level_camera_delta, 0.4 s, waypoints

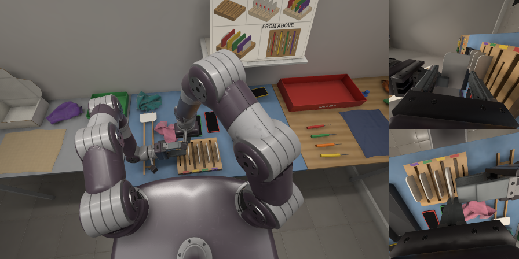R -33 708 349, -1 100 1, -99 -1 -12, 3. L -53 728 314, 99 0 12, 0 100 1, 72. Base. Head -3 60. Camera 1671, 0 87 50, 100 0 0

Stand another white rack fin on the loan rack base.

R499507500500501499497 L466503505509506512500 B500500500 E500499
